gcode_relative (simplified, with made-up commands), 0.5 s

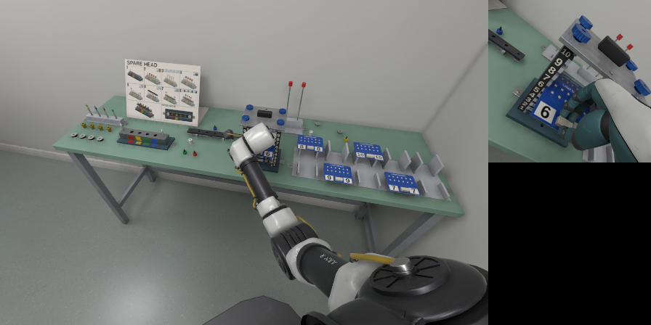R 597 -390 135, 14 -10 -99, 75 -64 17, 10, tips 15 34 125, 24 59 126, 6 59 125, -10 43 56, -22 42 51. Base. Head -28 45. Camera 68 -42 713, 62 -33 -71, -47 -88 0

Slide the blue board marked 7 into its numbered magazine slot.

G91 G1 X8.3 Y-8.1 Z9.2 A-14.4 B-15.5 C1.7 S21.2
M100 (thumb) -0.2 -7.2 0.1
M100 (index) 0.1 6.9 0.0
M100 (middle) 0.1 7.0 0.2
M100 (ring) 0.3 -3.6 5.1
M100 (little) 0.4 -2.8 3.8
